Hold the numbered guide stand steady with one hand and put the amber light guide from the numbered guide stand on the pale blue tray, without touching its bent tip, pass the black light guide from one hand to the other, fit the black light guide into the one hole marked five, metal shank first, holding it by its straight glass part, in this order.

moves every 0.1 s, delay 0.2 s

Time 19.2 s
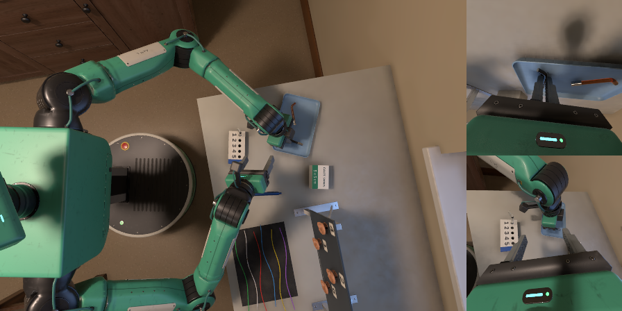C586 R522718264539567564587450499076e473733156 L557760283547586482536500593006e461728354

hold
R500501499500500500460 L500492500
R501503498500500500460 L499483500499499501500
R502504497500500500460 L496475499496496503500
R502503497500500500476 L492473497492492507500
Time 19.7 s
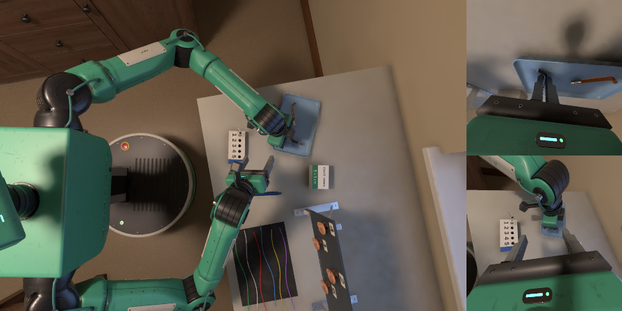C586 R523719264539567564587450499063e473733156 L557758283547586482536500593006e461728354

R502503498 L489477496488488510500
R503504498 L487483496485486513500
R504507497 L485487495483484514500
R505509497 L485487495483484514500e497508497
R505509497 L485486495483484514500e495510497
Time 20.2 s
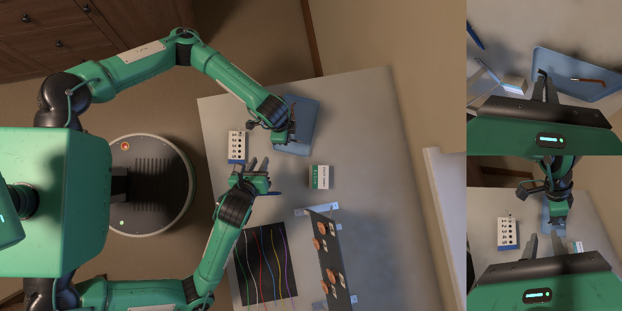C586 R525721263539567564587450499028e473734156 L552747282537589472516523596006e463725355

R506509496 L486486494483484514500
R506510496 L486486494483484514500
R506510496 L486486494483484514500
R505508499 L486486495483484514500
R504507501 L486486495483485514500
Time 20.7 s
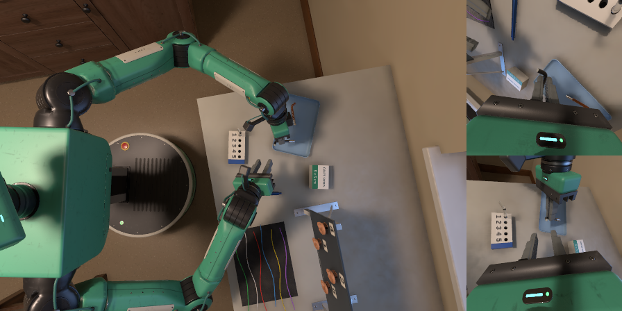C586 R528727262539567564587451499028e471735154 L544740279525585454478552583006e460730354

R504507502 L486485495483485513500
R504506502 L487485495483484513500
R504506502 L487484495482484514500
R504506502 L487484495482484514500e487515497
R502503504 L488485495483484514500
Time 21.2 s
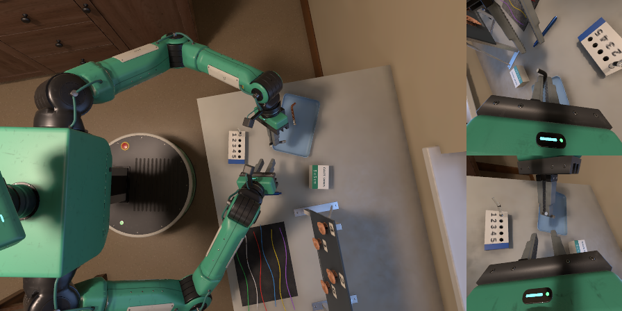C586 R531731263539567564587451499028e470737154 L538733277521573435443563552006e454735356

R499499505 L488485495483485514500
R498498505 L488485495484486513500
R499499504 L489487496486487511500
R499499504 L492490497489490508500
R499498504 L495493498493493506500
